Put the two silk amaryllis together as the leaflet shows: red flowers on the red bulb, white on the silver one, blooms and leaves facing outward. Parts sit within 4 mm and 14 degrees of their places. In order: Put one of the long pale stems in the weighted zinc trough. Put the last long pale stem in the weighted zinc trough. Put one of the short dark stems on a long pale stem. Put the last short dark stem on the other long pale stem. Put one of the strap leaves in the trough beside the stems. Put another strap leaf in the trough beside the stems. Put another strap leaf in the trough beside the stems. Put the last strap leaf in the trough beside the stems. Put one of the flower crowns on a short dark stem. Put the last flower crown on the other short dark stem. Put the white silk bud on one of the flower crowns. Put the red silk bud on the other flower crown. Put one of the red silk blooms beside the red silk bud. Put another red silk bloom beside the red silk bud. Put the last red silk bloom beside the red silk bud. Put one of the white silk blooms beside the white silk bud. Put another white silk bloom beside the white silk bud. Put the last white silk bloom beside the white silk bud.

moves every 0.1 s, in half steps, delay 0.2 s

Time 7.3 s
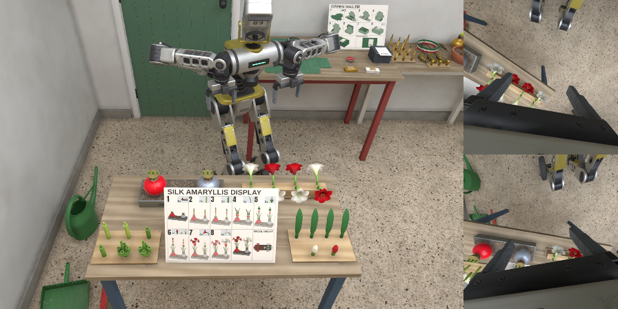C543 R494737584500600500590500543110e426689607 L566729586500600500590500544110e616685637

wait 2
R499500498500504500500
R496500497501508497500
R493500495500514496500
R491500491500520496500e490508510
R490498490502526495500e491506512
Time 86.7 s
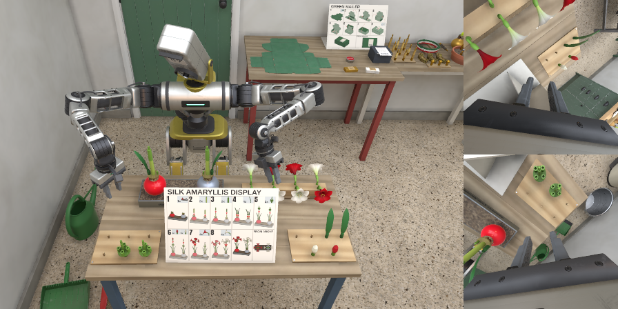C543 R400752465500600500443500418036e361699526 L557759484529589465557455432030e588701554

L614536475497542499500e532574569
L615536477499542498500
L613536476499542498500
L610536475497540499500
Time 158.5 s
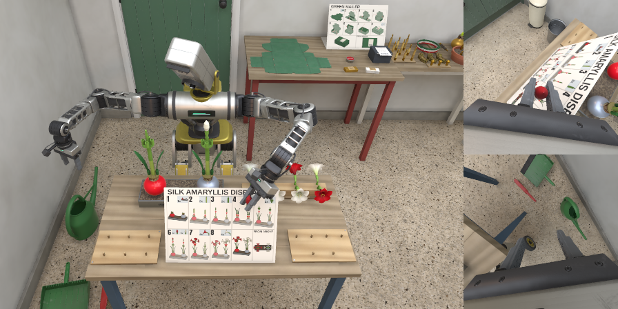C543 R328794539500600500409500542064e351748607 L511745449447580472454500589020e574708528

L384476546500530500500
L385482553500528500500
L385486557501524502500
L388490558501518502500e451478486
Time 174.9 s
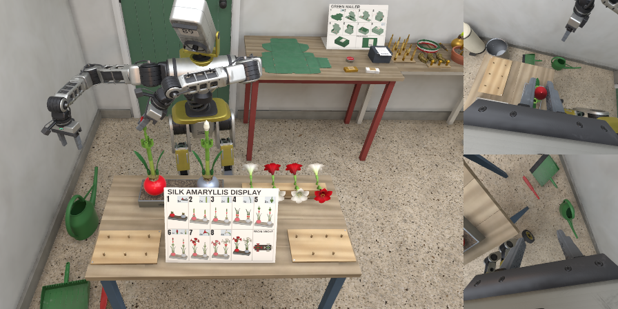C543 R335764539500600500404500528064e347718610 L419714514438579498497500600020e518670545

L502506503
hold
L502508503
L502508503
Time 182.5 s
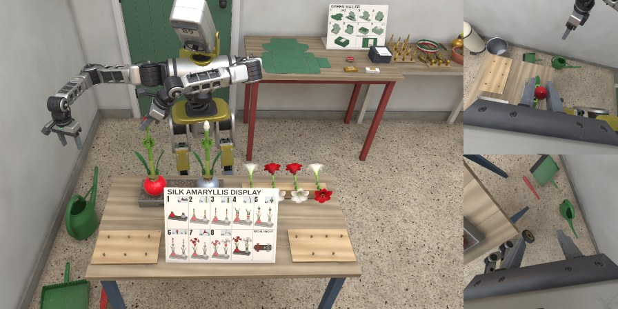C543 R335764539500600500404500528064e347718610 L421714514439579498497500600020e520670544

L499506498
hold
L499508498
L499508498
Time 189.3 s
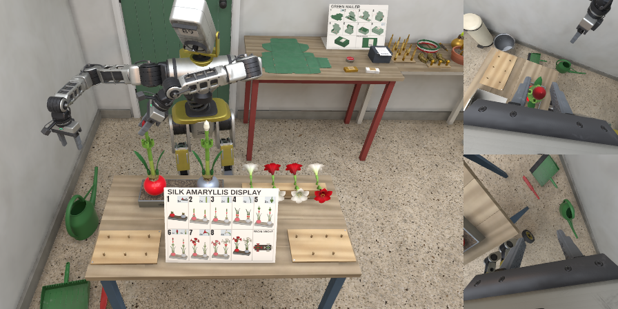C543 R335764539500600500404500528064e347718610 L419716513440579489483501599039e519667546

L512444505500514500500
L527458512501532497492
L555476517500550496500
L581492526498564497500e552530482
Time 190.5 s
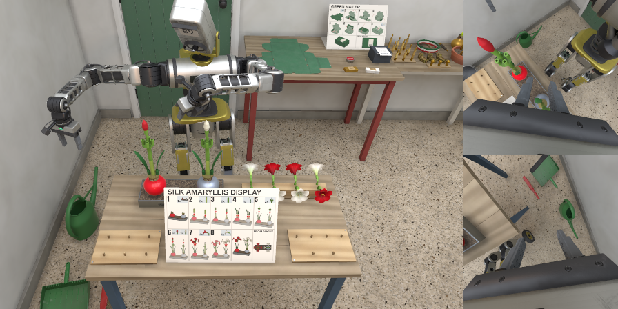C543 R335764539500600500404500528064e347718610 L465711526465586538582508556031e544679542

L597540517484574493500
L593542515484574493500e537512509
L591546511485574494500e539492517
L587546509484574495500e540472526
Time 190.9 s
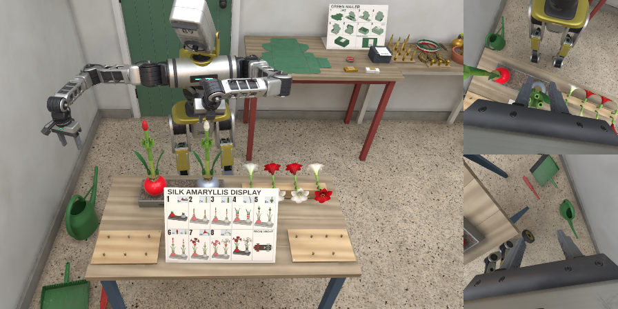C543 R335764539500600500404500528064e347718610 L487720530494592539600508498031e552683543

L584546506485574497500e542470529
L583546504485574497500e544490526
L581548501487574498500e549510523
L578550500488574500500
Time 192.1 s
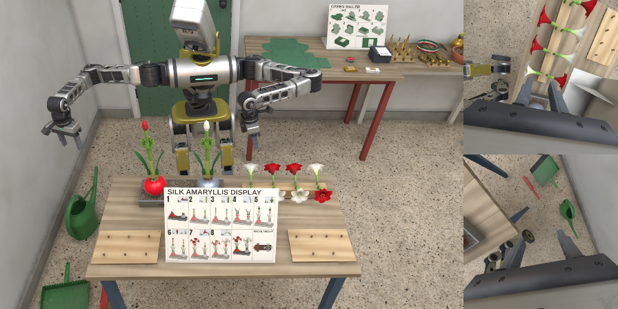C543 R335764539500600500404500528064e347718610 L537753530520598492491493401031e587693568

L579560495503574501500
L582562495505574502500
L583562497507574501500
L581562498507574501500
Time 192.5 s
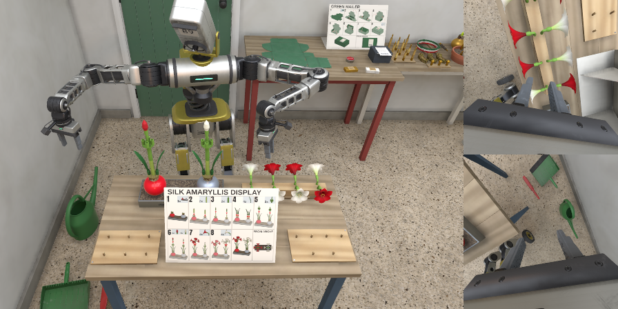C543 R335764539500600500404500528064e347718610 L554766530513598485441495419031e597701586

L580560499510574501500
L580558499512576500500
L573554500512572500500
L564548501510566501500
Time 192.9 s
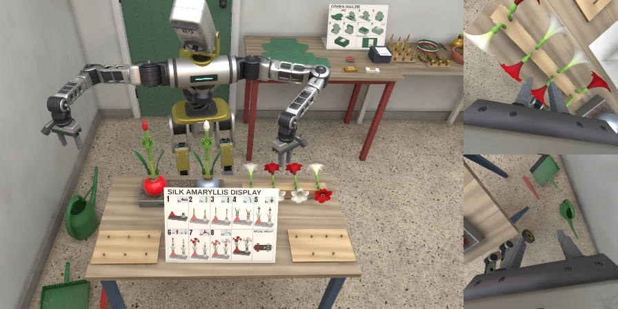C543 R335764539500600500404500528064e347718610 L569777529505599488411499455031e601705597

L544534501509554500500
L522520499506538499500
L506508499503522501500
L503502501500510500500
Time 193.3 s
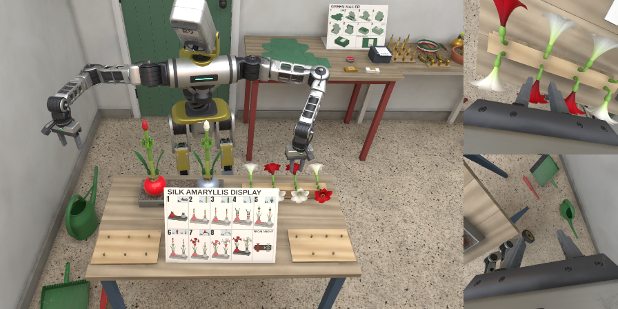C543 R335764539500600500404500528064e347718610 L579785530501600493400500493031e601706598

hold
L500500500
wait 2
L499512498
L499526498
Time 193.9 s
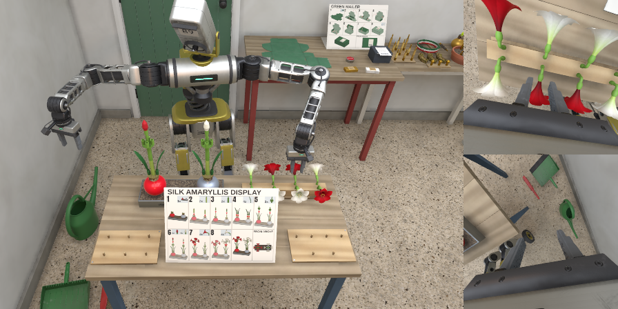C543 R335764539500600500404500528064e347718610 L579786530500600493400500497031e601706598

L499536498
L499538498
L499534498e498502488
L501526497
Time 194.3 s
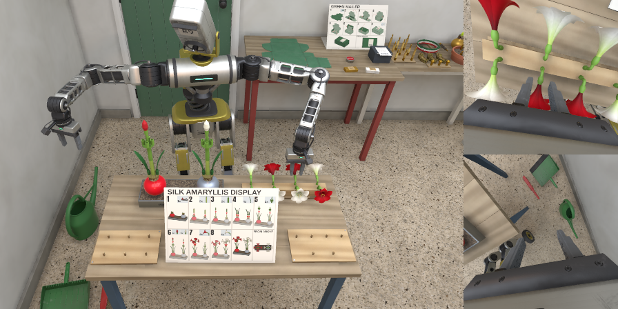C543 R335764539500600500404500528064e347718610 L579792529500600494400500497031e600708595

L501516497
L500514500
hold
hold
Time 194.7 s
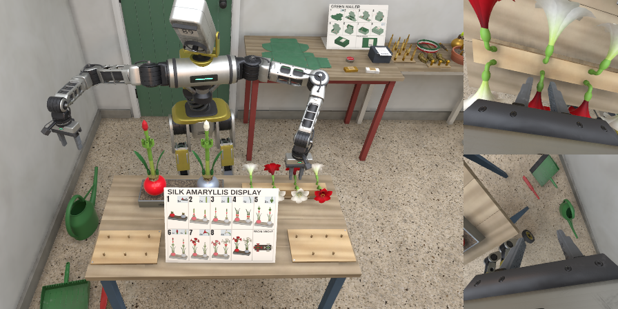C543 R335764539500600500404500528064e347718610 L579796529500600494400500497031e600709593

hold
L500500500500500500468
hold
hold
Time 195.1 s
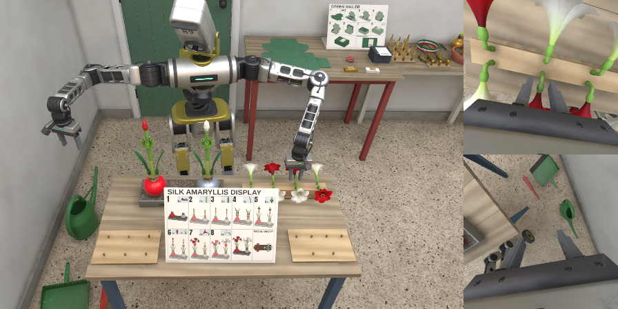C543 R335764539500600500404500528064e347718610 L579797529500600493400500497026e600709593

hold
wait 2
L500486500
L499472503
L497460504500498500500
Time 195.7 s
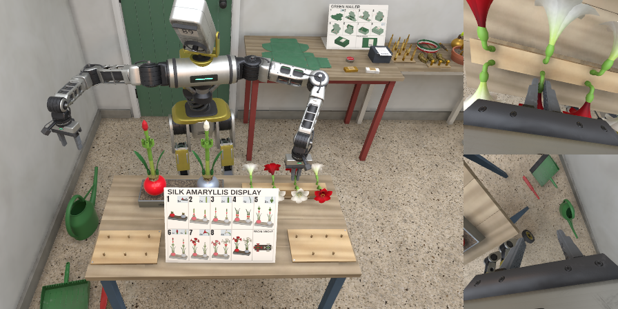C543 R335764539500600500404500528064e347718610 L579795529501600494400500497011e600709593

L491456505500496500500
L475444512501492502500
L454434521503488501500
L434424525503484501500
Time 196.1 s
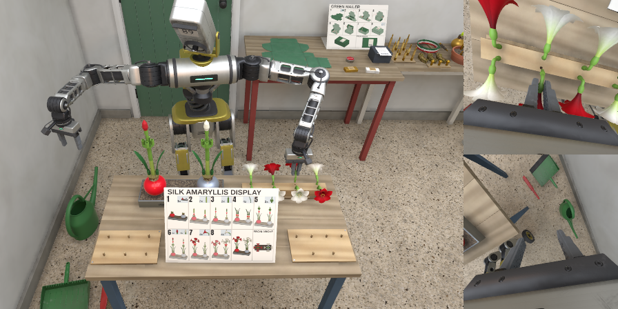C543 R335764539500600500404500528064e347718610 L575784531500600494400500493011e601706597

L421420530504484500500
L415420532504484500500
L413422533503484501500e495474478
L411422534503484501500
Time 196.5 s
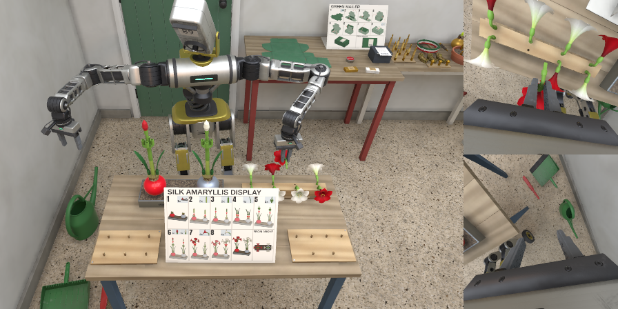C543 R335764539500600500404500528064e347718610 L559767537501600495402501481011e601703598

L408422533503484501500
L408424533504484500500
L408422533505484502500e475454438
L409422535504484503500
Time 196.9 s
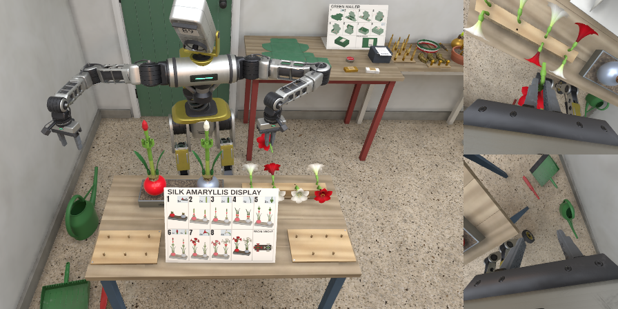C543 R335764539500600500404500528064e347717610 L542753543502600497404501471011e598697589

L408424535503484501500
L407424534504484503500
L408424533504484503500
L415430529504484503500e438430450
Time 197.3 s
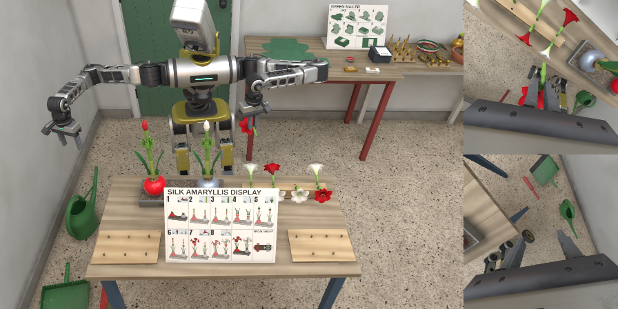C543 R335764539500600500404500528064e347718610 L521734551502600499409501458011e590685575

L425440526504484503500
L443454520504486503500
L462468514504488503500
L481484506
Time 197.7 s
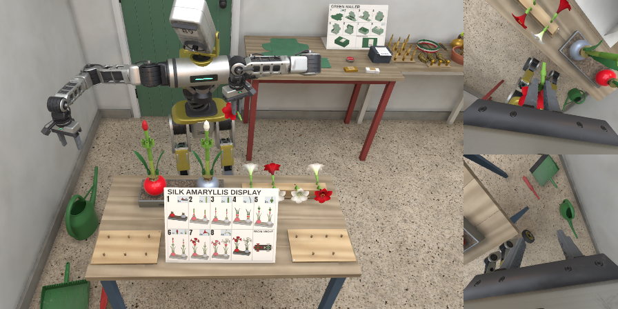C543 R335764539500600500404500528064e347718610 L508723556502600501414502450011e578672567

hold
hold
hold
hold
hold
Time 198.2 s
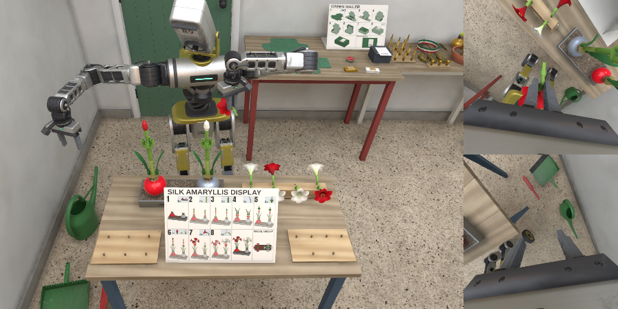C543 R335764539500600500404500528064e347718610 L505721557501600502415501447011e576670566

B500500497
B500500491
B500500484
B500500478
B500500472
R499500503 B500500466
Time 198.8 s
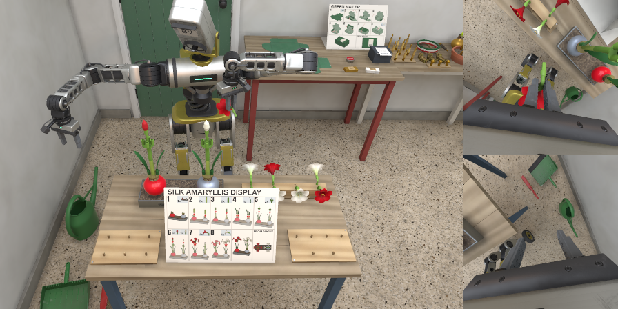C543 R333764544500600500405500531064e347718615 L503721556501600502413501450011e574670561

L497500499 B500500460
B500500455
B500500450
B500500444
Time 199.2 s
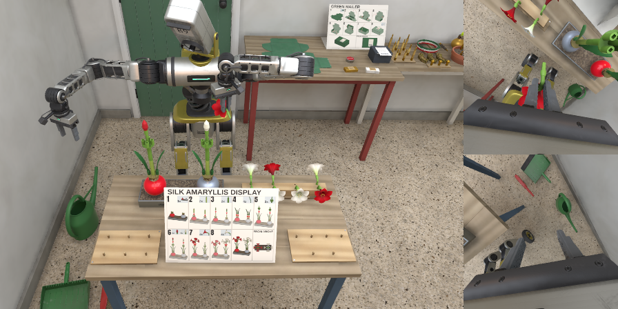C543 R325764562500600500410500543064e349718629 L496721552501600501408501461011e567670549

B500500439
B500500435
R498500501 B500500431
B500500427
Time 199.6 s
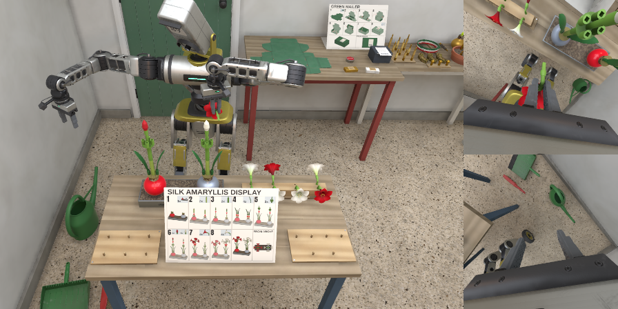C543 R319764584500600500417500556064e353718651 L486722549501600501403501476011e555670533

B500500423
B500500420
R501500502 B500500418
B500500417
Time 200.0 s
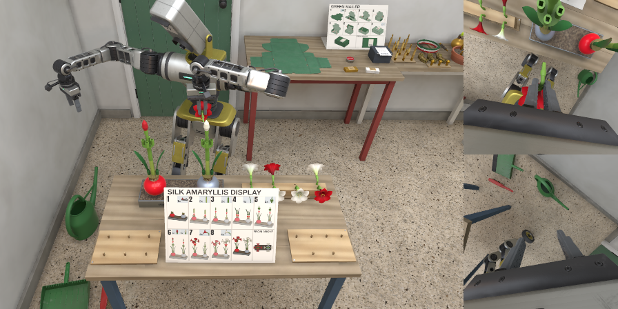C543 R316764618500600500432500573064e365718676 L472722547501600501400501498011e535670516

B500500415
B500500414
B500500413
B500500413
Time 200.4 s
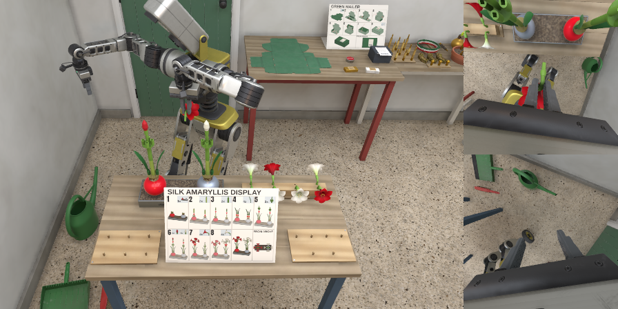C543 R323764657500600500452500588064e384718701 L455722549502600501403501522011e508670503

B500500413
B500500414
B500500416
B500500418
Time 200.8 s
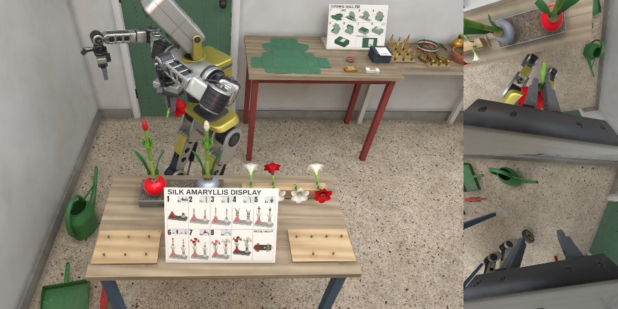C543 R342764697500600500479500598064e410718720 L437722556502600500413501550011e479670497

B500500420
B500500422
B500500426
B500500429
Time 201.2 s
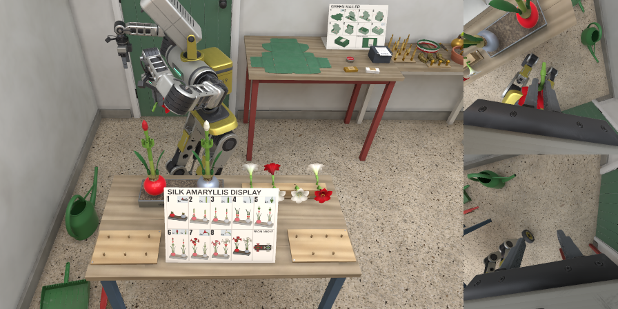C543 R362764722500600500500500600064e437718731 L426722564502600500425501567011e451670498

R499500498 B500500433
B500500438
B500500443
B500500447
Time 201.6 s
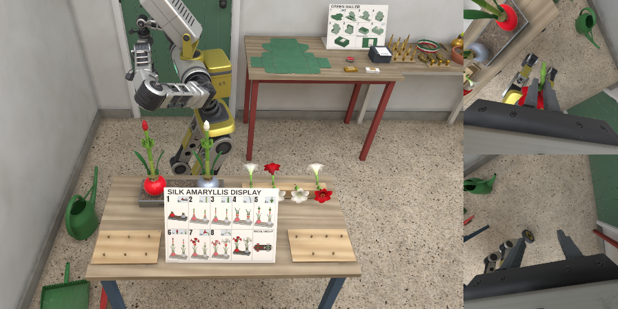C543 R387764742500600500521500598064e461718735 L417721574502600500441501581011e429670505

B500500452
B500500458
B500500464
R497500499 B500500470
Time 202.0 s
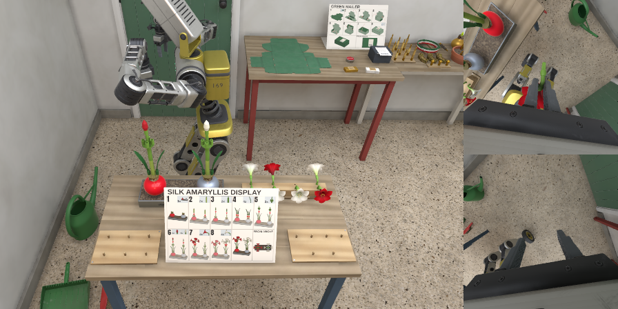C543 R410764754500600500537500593064e479718735 L411721583502600499455501589011e414670512

B500500476
B500500483
L501500497 B500500489
R499500498
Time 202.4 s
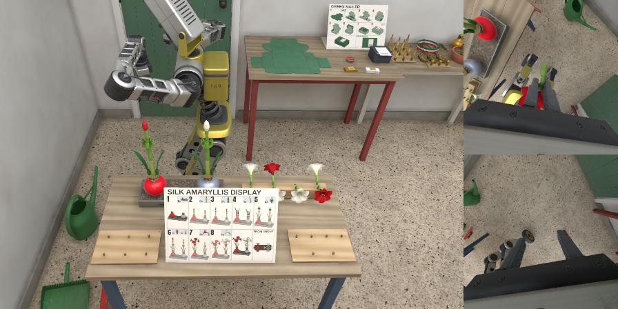C543 R419764758500600500543500590064e488717735 L409721588501600499461501592011e406670516

B508500499
B523500500
B539500500
R494502501 B548500500
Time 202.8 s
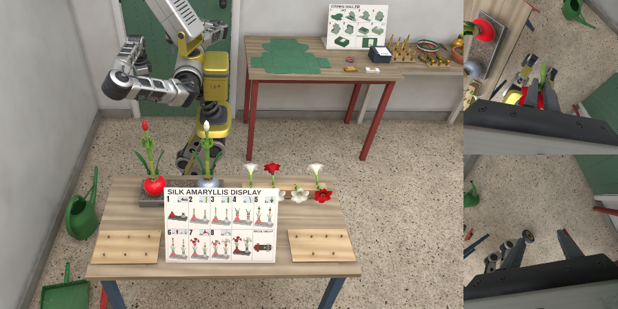C543 R418764758499600500544500590064e485717734 L406721588501600499463501593011e402670516

B549500500
B541500500
B527500500
hold
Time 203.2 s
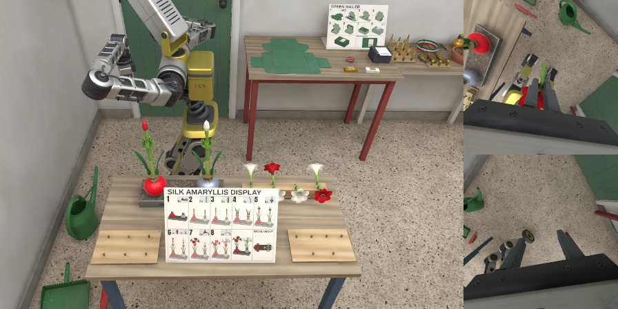C543 R397764758500600500544500590064e465717734 L385722588502600499463501593011e382670516

B500500505
B497500514
B499500524
B500500532
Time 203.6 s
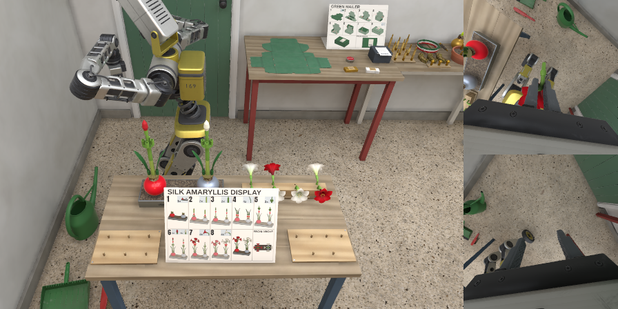C543 R393764758500600500543500590064e460717735 L384721587501600499461501592011e381670515

R497500499 B501500540
B501500548
L500500500500498500500 B500500556
R499500498 B500500562
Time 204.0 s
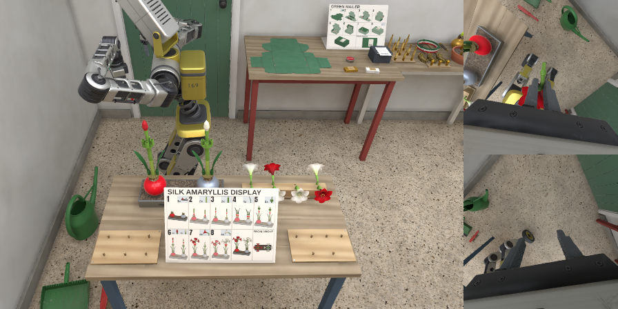C543 R379764752500600500534500594064e446717736 L386721581501600499452501588011e393670508

L502500499 B500500568
B500500572
B500500577
R500498500 B500500580
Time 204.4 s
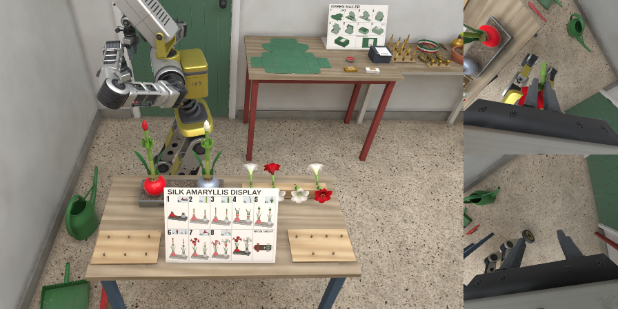C543 R353764737500600500516500599064e422717734 L393722571502600500436501577011e415670500

B500500582
B500500583
B500500584
B500500583
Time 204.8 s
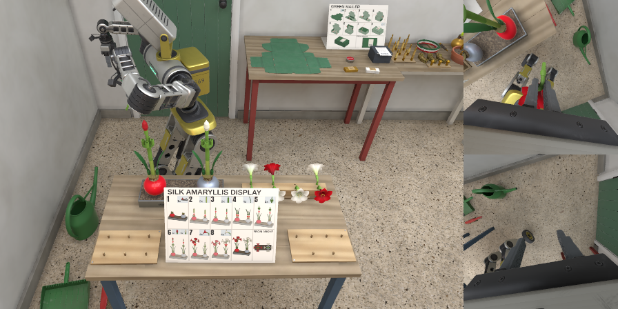C543 R323764708500600500489500599064e393717725 L407722559502600500418501557011e442670496

B500500581
B500500579
B500500575
B500500570
